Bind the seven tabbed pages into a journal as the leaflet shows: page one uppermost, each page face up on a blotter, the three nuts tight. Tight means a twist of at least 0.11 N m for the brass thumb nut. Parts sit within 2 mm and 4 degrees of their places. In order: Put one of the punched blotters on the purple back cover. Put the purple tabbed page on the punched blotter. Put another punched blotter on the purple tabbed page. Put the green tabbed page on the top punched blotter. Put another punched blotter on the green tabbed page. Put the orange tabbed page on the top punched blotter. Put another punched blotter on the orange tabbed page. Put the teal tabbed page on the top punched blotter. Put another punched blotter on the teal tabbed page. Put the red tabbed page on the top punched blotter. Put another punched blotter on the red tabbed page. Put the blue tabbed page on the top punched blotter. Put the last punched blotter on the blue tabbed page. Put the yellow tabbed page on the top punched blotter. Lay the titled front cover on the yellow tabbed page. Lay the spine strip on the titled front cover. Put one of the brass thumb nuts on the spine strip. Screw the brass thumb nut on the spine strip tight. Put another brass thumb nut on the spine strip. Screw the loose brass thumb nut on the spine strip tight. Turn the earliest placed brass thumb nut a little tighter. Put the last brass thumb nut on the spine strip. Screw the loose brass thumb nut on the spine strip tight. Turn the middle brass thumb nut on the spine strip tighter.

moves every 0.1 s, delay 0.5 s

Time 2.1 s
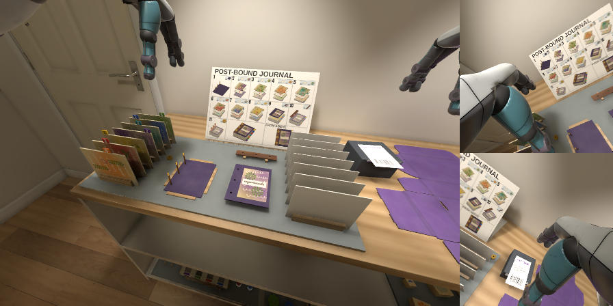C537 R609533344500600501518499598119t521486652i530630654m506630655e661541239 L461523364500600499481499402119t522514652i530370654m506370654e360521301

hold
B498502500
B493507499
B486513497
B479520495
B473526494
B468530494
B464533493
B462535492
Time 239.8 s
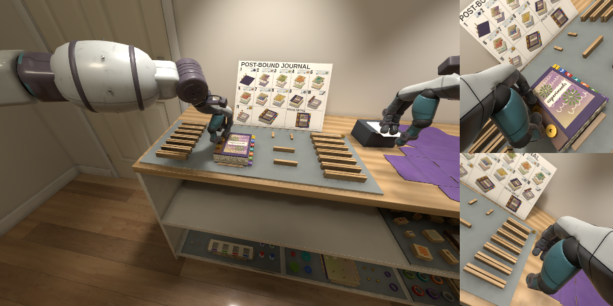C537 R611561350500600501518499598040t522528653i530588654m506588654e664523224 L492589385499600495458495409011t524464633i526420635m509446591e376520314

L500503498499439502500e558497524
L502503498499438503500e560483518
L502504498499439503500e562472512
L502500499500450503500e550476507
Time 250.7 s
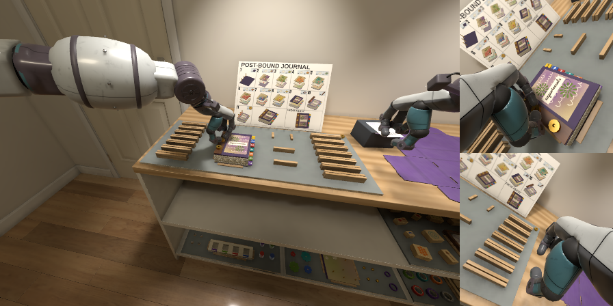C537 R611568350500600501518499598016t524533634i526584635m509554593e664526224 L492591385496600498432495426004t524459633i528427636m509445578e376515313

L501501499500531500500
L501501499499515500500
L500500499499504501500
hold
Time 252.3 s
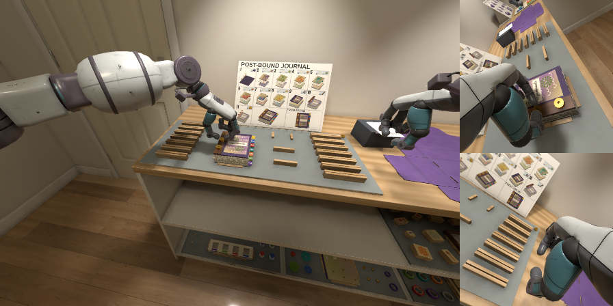C537 R611568350500600501518499598016t524533634i526584635m509554593e664525223 L493589385497600500400497492005t526461633i528426636m509445578e378536318

L500500499501463500500m500500504
L500501499501461501500
L500499499502458501500
L501499498501455501500
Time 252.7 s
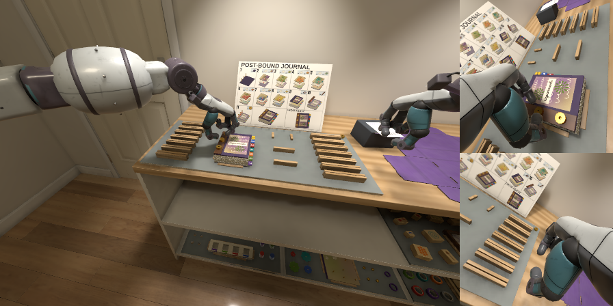C537 R611568350500600501518499598016t524533634i526584635m509554593e664526224 L492587385499600498418498443013t525465633i526419635m509445586e372529313

L501500499501450501500e539491523
L501500499500445502500
L501500499500442503500e558489528
L501501498500442503500e562475524
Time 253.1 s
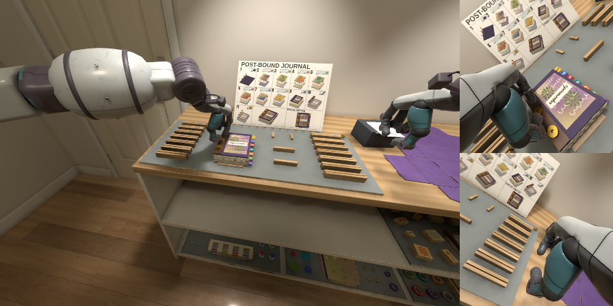C537 R611567350500600501518499598016t524533634i526584635m509554593e664525223 L492587384501600498459499409013t524465633i526419635m509446592e374529314

Re500499500 L502501498500446503500e561459516
L501502499500451503500e559454510
L501504499500457503500e553458505
L500508499499463502500e544471503
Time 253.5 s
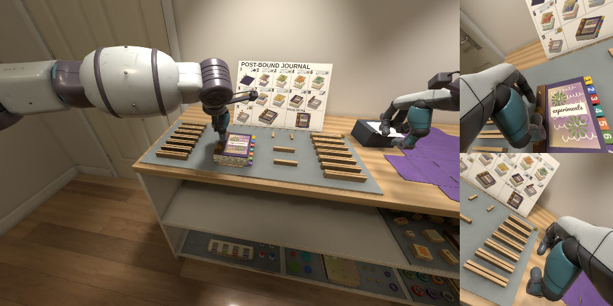C537 R611567350500600501518499598016t524533634i526584635m509554593e664525224 L492587384502600499528499404013t524465633i526419635m509446593e388527323

L501507500499471501500e534482502
L501507501499478501500e526488501
L501504500500487501500e516494501
L500500500500495501500e508498501
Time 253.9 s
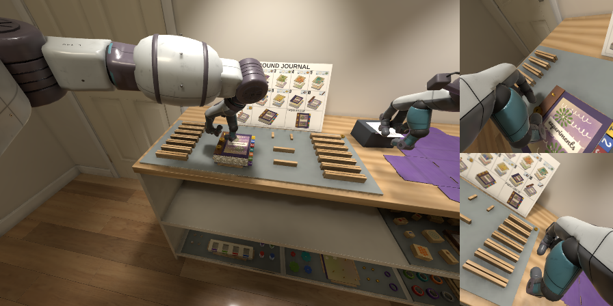C537 R611568350500600501518499598016t524533634i526584635m509554593e664526224 L492589383501600500588499452013t524465633i526419635m509446593e410514330

hold
L500500500
Lt500499500i500501500
Lt500496500i500504500
